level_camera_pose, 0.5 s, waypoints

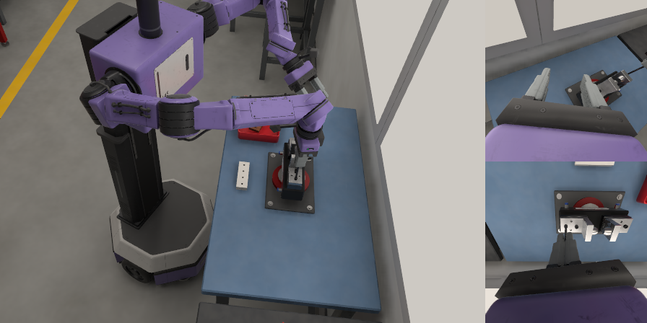R 227 915 784, 0 100 1, -11 -1 99, 4. L 302 895 1026, 62 58 -54, -66 0 -75, 60. Base. Camera 1980, 5 76 64, 100 -7 0
R557729446500600501489499599004 L575724507562558446434500425060 B500500500

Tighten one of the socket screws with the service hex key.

R557729447500600500592500540000 L575724507561558446434500425060
